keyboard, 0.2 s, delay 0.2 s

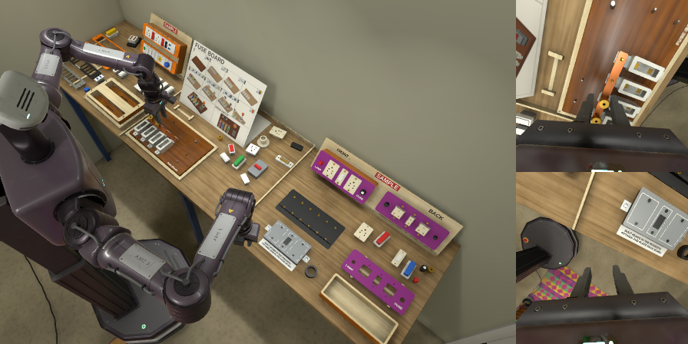R -48 1138 442, 0 100 0, 98 0 -19, 37. L -411 1176 1017, 1 100 0, -43 1 -90, 28. Base. Camera 1270, 0 85 53, 100 0 0

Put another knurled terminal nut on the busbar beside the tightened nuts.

L> d20 s4 q19 z3
